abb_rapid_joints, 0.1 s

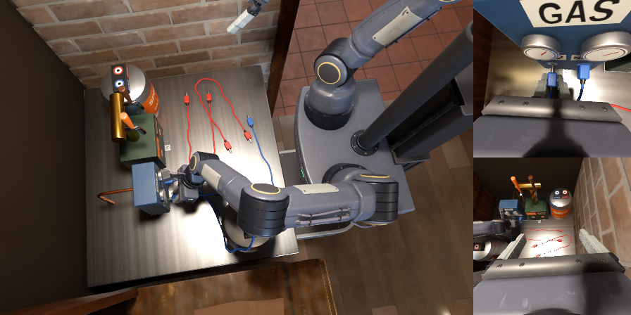R joints 44 -33 27 107 15 58 149, 370 -277 506, 67 6 -74, 9 -100 0, 110. L joints -8 63 14 91 82 -46 90, 599 76 79, 53 19 -83, 2 -98 -21, 19. Torso joints 580. Base. Camera 420 304 1142, -3 -30 -95, -99 13 -1
T_ROB_R: MoveAbsJ [43.6,-32.6,26.6,107.3,15.3,57.9,149.2], vmax, fine, tool0;
T_ROB_R: g_MoveTo 110.0;
T_ROB_L: MoveAbsJ [-8.1,63.1,13.5,90.9,82.0,-45.9,89.8], vmax, fine, tool0;
T_ROB_L: g_MoveTo 18.9;
Set_torso [580.4];
Set_base [0.0,0.0,0.0];

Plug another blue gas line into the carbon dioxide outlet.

T_ROB_L: MoveAbsJ [-7.9,63.6,13.6,89.2,82.7,-45.7,88.1], vmax, fine, tool0;
T_ROB_L: g_MoveTo 0.0;
